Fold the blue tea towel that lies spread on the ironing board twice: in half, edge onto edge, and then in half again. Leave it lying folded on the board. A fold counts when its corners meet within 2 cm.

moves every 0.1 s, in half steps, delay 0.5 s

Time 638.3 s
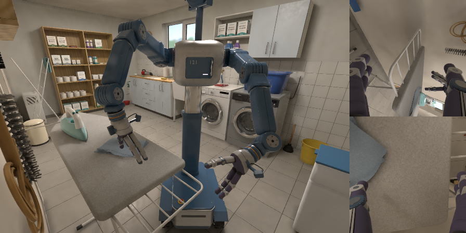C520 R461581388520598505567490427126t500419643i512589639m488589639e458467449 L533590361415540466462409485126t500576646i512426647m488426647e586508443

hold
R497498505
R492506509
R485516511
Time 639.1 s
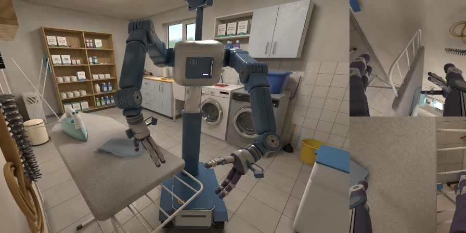C520 R471584388520598504567489427126t500419643i512589639m488589639e465468448 L533589361415540466463408485126t500576646i512426647m488426647e586508443

R498516506
R499514504
R498512506
R498510506
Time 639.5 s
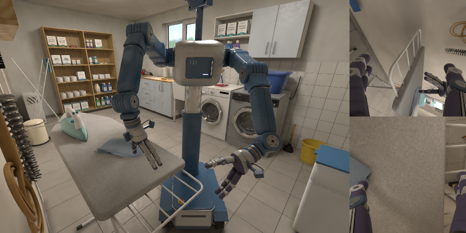C520 R468588389520598504567489427126t500419643i512589639m488589639e463470447 L533590361415540466462409485126t500576646i512426647m488426647e586508443

R498506506
hold
hold
hold
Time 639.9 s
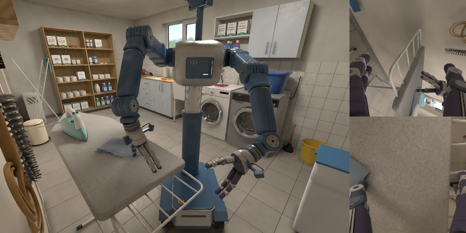C520 R468592389520598504567489426126t500419643i512589639m488589639e463473446 L533590361415540466462409485126t500576646i512426647m488426647e586508443

R502500504
R505500503
R507500505
R507500505
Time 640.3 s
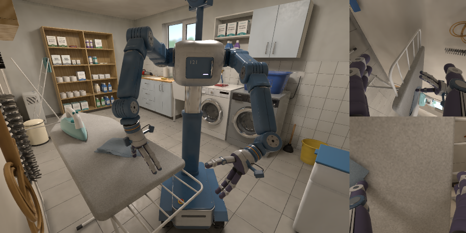C520 R468592389520598505567490426126t500419643i512589639m488589639e463474446 L533590361415540466463408485126t500576646i512426647m488426647e586508443

R509500504
hold
R504500505
hold
hold
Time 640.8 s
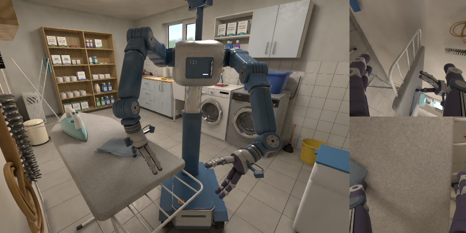C520 R469593389520598505567490427126t500418642i512589639m488589639e464474446 L533590361415540466462409485126t500576646i512426647m488426647e586508443

R501490503
R502480501
R502474497
R501472496
R502474494
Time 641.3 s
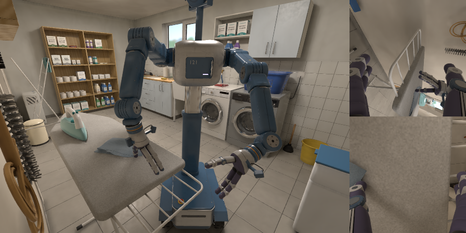C520 R470593389520598505567490427126t500417642i512589639m488589639e464474446 L533589361415540466462409485126t500576646i512426647m488426647e586508443

R505476493
R502484497
R501492503
hold
